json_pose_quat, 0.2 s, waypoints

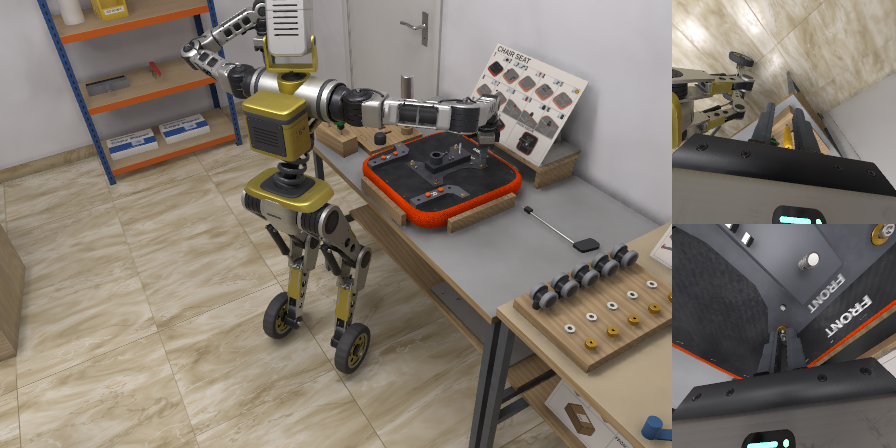R 399 -491 98, 0 0 -100, 90 43 0, 10. L 317 331 332, 0 0 -100, 98 18 0, 26. Base. Camera -1185 -997 1127, 63 46 -62, 54 -84 -7
{"right": {"position": [0.399, -0.491, 0.098], "rotation": [0.000, 0.535, 0.845, 0.002], "gripper": 0.010}, "left": {"position": [0.317, 0.331, 0.332], "rotation": [0.000, -0.642, -0.767, -0.001], "gripper": 0.026}, "base": [0.000, 0.000, 0.000]}

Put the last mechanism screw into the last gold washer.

{"right": {"position": [0.399, -0.491, 0.091], "gripper": 0.000}, "left": {"position": [0.317, 0.332, 0.332]}}
